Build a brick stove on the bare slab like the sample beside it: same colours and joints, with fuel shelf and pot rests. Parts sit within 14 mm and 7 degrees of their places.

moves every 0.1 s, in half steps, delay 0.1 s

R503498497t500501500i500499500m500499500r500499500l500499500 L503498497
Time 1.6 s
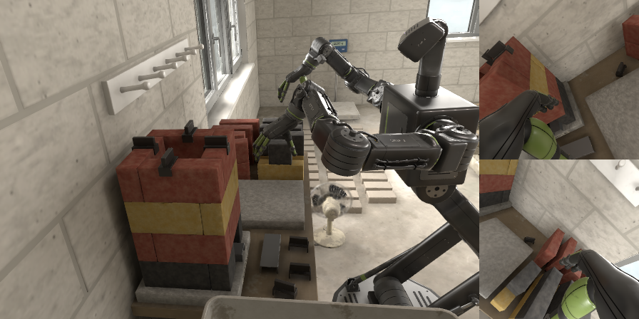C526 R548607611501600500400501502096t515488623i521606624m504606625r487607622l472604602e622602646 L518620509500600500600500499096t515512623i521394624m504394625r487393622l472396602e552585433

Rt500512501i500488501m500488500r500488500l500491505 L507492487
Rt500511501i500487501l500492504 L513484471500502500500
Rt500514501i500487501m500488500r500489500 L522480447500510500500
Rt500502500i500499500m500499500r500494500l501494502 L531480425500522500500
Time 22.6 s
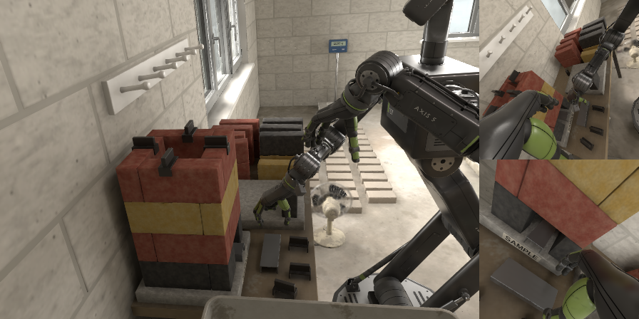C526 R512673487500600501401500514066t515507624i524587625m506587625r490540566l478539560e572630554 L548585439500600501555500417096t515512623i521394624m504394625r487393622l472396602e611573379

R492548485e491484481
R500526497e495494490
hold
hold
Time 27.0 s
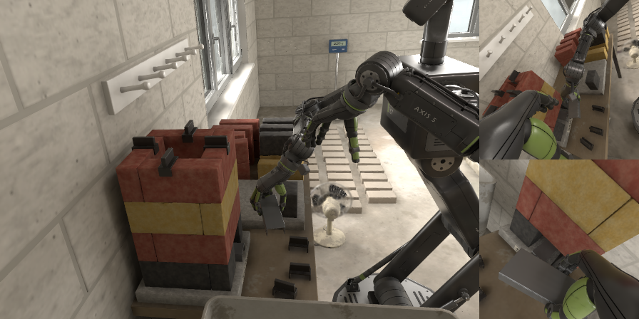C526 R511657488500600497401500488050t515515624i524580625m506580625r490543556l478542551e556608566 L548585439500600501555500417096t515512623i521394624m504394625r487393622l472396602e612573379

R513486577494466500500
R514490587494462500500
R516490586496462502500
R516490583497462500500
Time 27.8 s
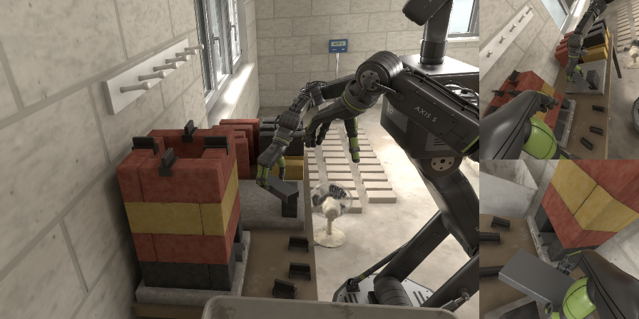C526 R516654521503600493419499441050t515515624i524580625m506580625r490543556l478542551e566603608 L548585439500600501555501417096t515512623i521394624m504394625r487393622l472396602e612573379

R514492584497462497500
R514492584497462497500
R516492583499462499500
R516492583499462499500
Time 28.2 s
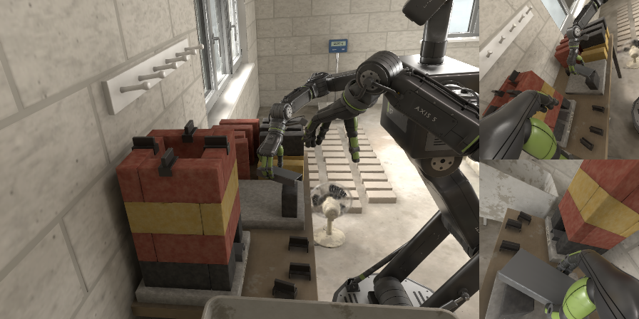C526 R520653541508599493442499419050t515515624i524580625m506580625r490543556l478542551e576597622 L548585439500600501555500417096t515512623i521394624m504394625r487393622l472396602e612573379

R514494579497464497500
R512504563497468497500
R510520545497472497500
R508546524500470497500e491518486
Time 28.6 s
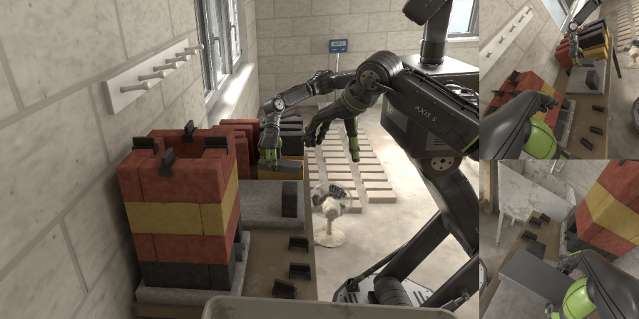C526 R523654557511599493464498407050t515515624i524580625m506580625r490543556l478542551e582596628 L548585439500600501555500417096t515512623i521394624m504394625r487393622l472396602e612573379

R502570507500470497500e478530471
R501588499500474497500e477542463
R501592499499482499500e483544462
R503574500500490500500e489534471
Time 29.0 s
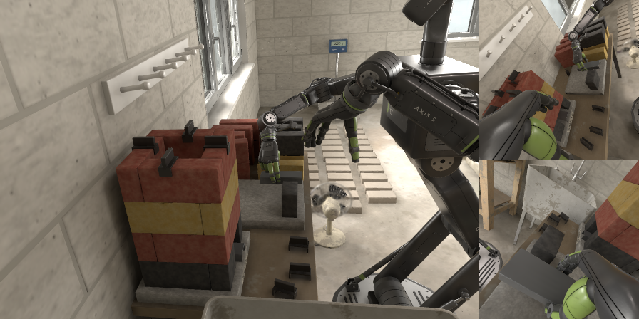C526 R523671559515599495484498401050t515515624i524580625m506580625r490543556l478542551e579603623 L547585439500600501555500417096t515512623i521394624m504394625r487393622l472396602e612573379

R501550501e494524480
R501522501e498512490
Rt502531492m500485497e500504497
hold
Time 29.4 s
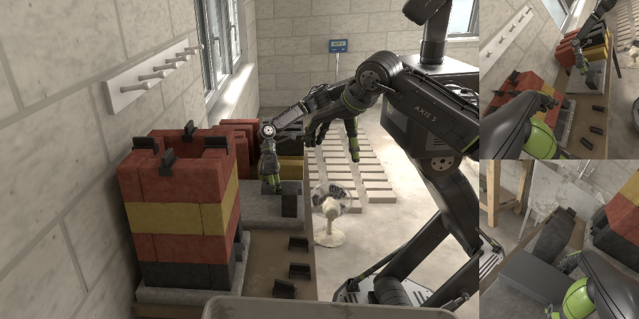C526 R523680559515599496486498401050t515515624i524580625m506580625r490543556l478542551e578609618 L548585439500600501555500417096t515512623i521394624m504394625r487393622l472396602e612573379

R503496500
hold
R503500500
R503504500
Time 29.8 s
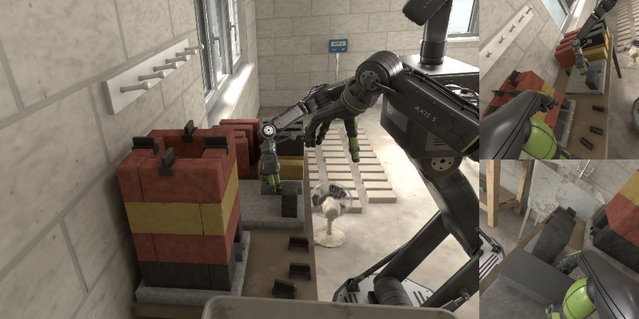C526 R523681559515599496486498401050t514515624i524580625m506580625r490543556l478542551e578609618 L548585439500600501555500417096t515512623i521394624m504394625r487393622l472396602e612573379

R503506500
R501504499
R501504499500502497500
R501506501
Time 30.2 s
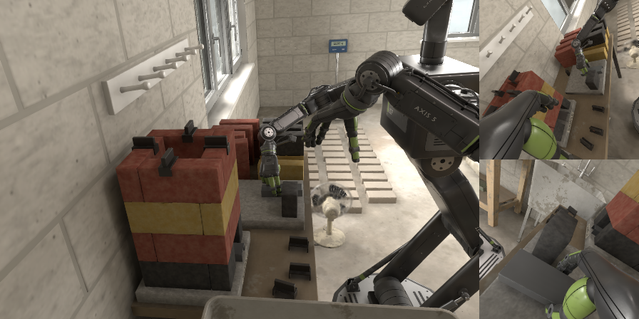C526 R523683558515599496486498401050t514515624i524580625m506580625r490543556l478542551e578610618 L548585439500600501555500417096t515512623i521394624m504394625r487393622l472396602e612573379

R501506501
R501506501
R503506500
R503508500
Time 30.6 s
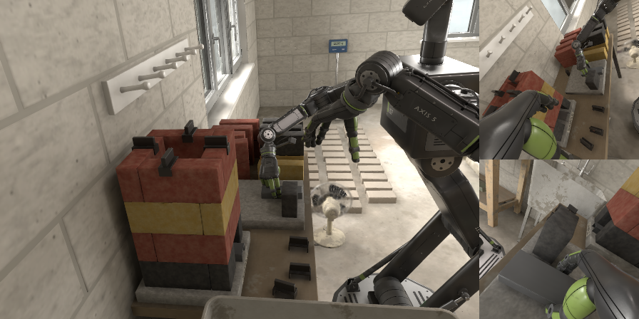C526 R523685558516599496486498401050t514515624i524580625m506580625r490543556l478542551e578611617 L548585439500600501555500417096t515512623i521394624m504394625r487393622l472396602e612573379

R503496503
hold
hold
hold
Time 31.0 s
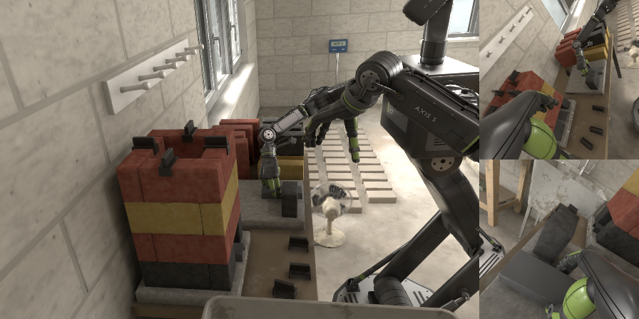C526 R523685558516599496486498401050t514515624i524580625m506580625r490543556l478542551e578611617 L548585439500600501555500417096t515512623i521394624m504394625r487393622l472396602e612573379

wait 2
R501498501t502517498i499491499m500491499
Rt500502500i500499500m500499500
Rt500498500i500502500m500502500
Rt500496500i500504500m500504500
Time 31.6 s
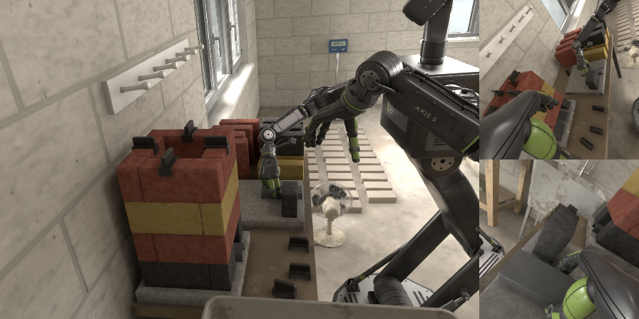C526 R523685558516599496486498401051t515515624i524580626m506580626r490543556l478542551e578611617 L548585439500600501555500417096t515512623i521394624m504394625r487393622l472396602e612573379

Rt500490500i500509500m500509500r500499502l500499501
Ri500509500r500498504l501498503
R503498500t500495500i500503500m500503500r500497505l501498506
Rt501500500r500499506l500500504
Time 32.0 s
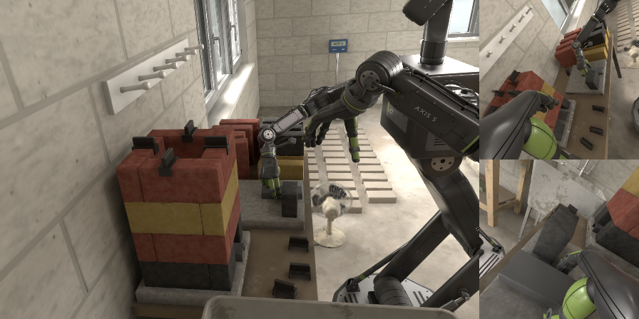C526 R523685558516599496486498401068t514506624i524589626m506589626r490542557l478541552e578611617 L548585439500600501555500417096t515512623i521394624m504394625r487393622l472396602e612573379

R501492501i500497500l500500502
R501482501r500500504l500500502
R501468501t500501500
R501456501r500500502
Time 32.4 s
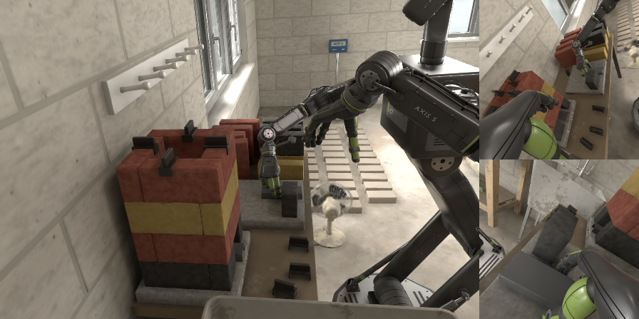C526 R523683558516599496485498401067t515505624i524587626m506588626r490541564l478540557e578611617 L548585439500600501555500417096t515512623i521394624m504394625r487393622l472396602e612573379

R501454501l500500501
R503464500r500500501
R501476501l501500501
R501488501
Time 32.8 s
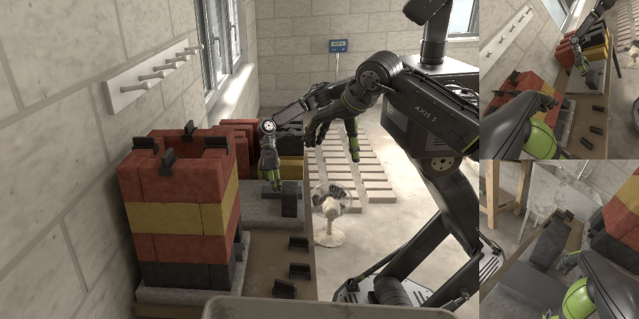C526 R523675558516599496485498401067t515506624i524587626m506588626r490541565l478540558e578607620 L548585439500600501555500417096t515512623i521394624m504394625r487393622l472396602e612573379

Rl501499501
hold
hold
hold
R501480501t500505500i500496500m500495500
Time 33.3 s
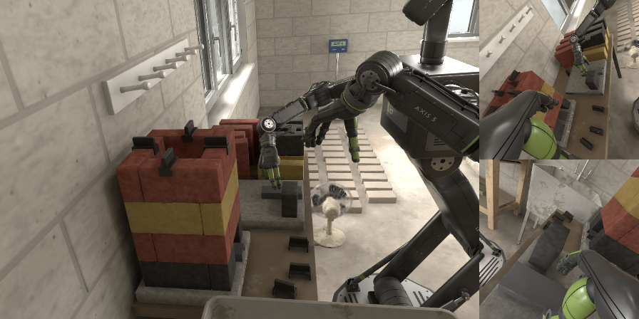C526 R523673558516599496485498401067t515506624i524587626m506588626r490540566l479539559e578607620 L548585439500600501555500417096t515512623i521394624m504394625r487393622l472396602e612573379

R501458501t500512500i500489500m500488500
R501432501t500512500i500489500m500488500e499466516
R503416503t500511500i500488500m500487500
R504408501500498500500t500509500i500494500m500494500
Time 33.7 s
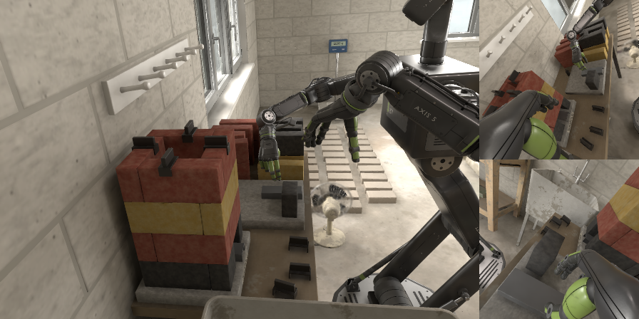C526 R523665558516599496485498401048t515515625i524578626m506578626r490540566l479539559e578603622 L548585439500600501555500417096t515512623i521394624m504394625r487393622l472396602e612573379

R503412500t500502500i500494500m500494500
R501432501500500500500t500503500
R501454501m500497499
R501476501t500507499i500496499m500496498r500500498l500500499
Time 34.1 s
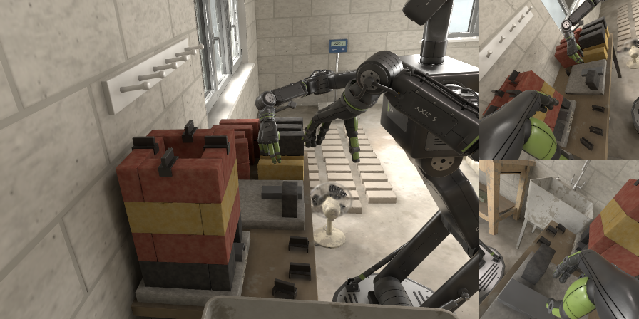C526 R523647558515599496486498401034t515522625i524570626m506570626r490540566l479539559e578596625 L548585439500600501555500417096t515512623i521394624m504394625r487393622l472396602e612572379

Rt500502500i500499500m500500499r499500500l500500501
R501498501m500501500l500500501
Ri500502500r500500501l500500501
Ri500501500 B500500501
B500500509
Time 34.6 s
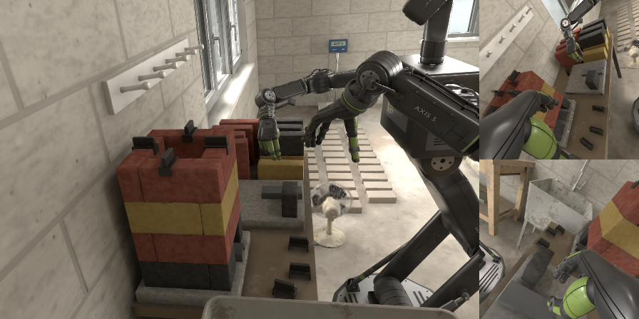C526 R523645558516599496486498401029t515525624i524569625m506569625r490540566l479539560e578595625 L548585439500600501555500417096t515512623i521394624m504394625r487393622l472396602e612572379

B499499524
B499499542
B499498555
B499498563
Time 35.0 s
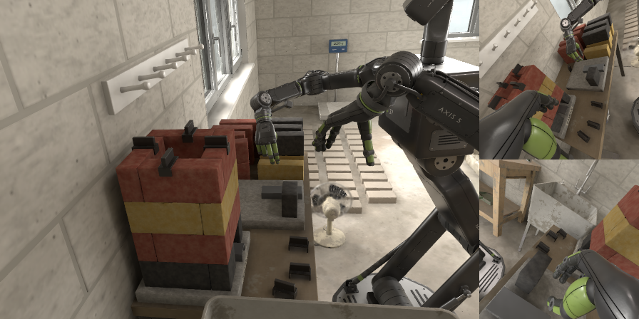C526 R520645548516599497495498400029t515525625i524569625m506569625r490540566l479539560e571595621 L555585431500600501563500422096t515512623i521394624m504394625r487393622l472396602e621572378

B498498566
B498499564
B499499557
B499499545
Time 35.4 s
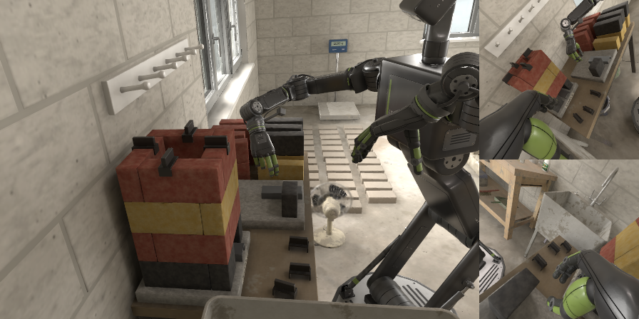C526 R516645525516599500514498401029t515525625i524569626m506569625r490540566l479539560e551595607 L573585418500600501577501436096t515512623i521394624m504394625r487393622l472396602e649572378

B499499530
B500499513
hold
hold
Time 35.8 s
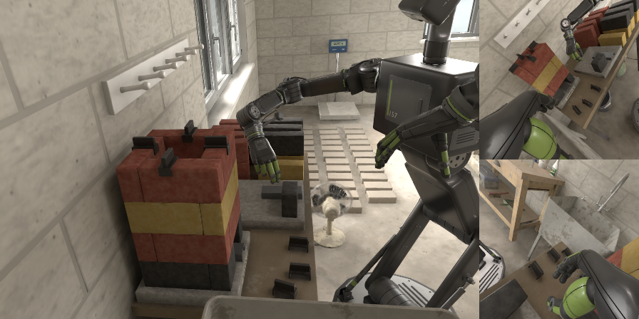C526 R515645516516599502522498402030t515525625i524569626m506569625r490540566l479539560e543595598 L581585413500600501582501442096t515512623i521394624m504394625r487393622l472396602e662573380

hold
hold
hold
R489504517499502501500
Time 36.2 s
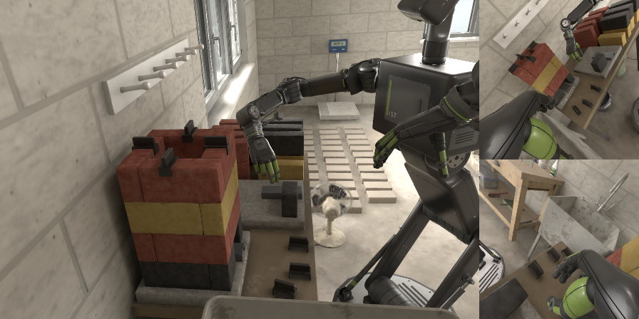C526 R515645517516599502522498402030t515525625i524569626m506569625r490540566l479539560e543595599 L580585413500600501581500442096t515512623i521394624m504394625r487393622l472396602e662572380

R476512535500508503500
R465518549499518507500
R460522558499526510500
R461522559499530513500
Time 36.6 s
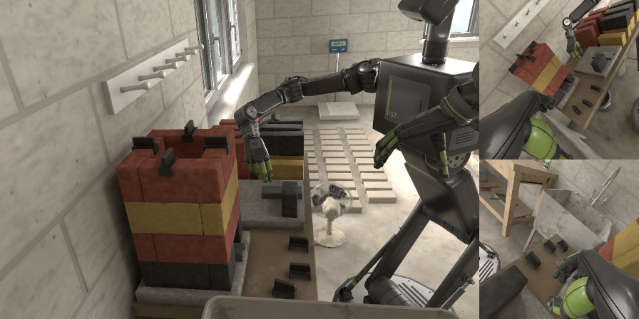C526 R509648524513599500512498401030t515525625i524569626m506569625r490540566l479539560e545595603 L580585413500600501581500442096t515512623i521394624m504394625r487393622l472396602e662572380

R464518554501534514500
R464518551502534515500
R464520551502534515500
R464520551503534514500
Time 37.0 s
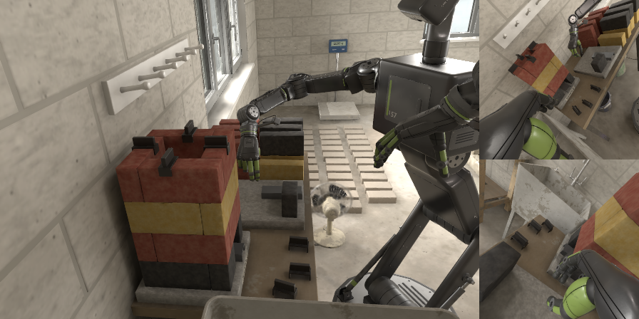C526 R500653536502600499488499401030t515525625i524569626m506569625r490540566l479539560e551594612 L580585414500600501581500442096t515512623i521394624m504394625r487393622l472396602e662572380

R464518551503534514500e518484525
R464518551505534513500e516486521
R462518549505534513500
R464520548505534513500
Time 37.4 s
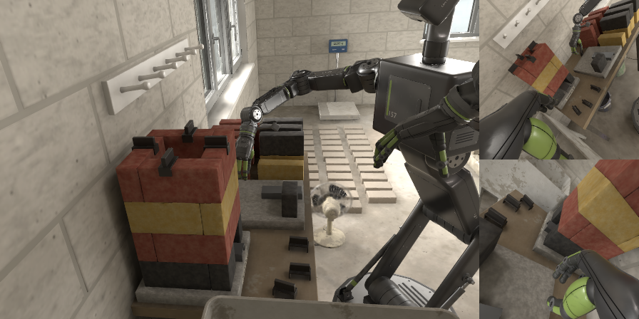C526 R491657547492600502462499407030t515525625i524569626m506569625r490540566l479539560e556592617 L580585414500600501581500442096t515512623i521394624m504394625r487393622l472396602e661573380

R464520548508534512500
R464520551509534511500
R464520551509534511500
R464520548509534511500
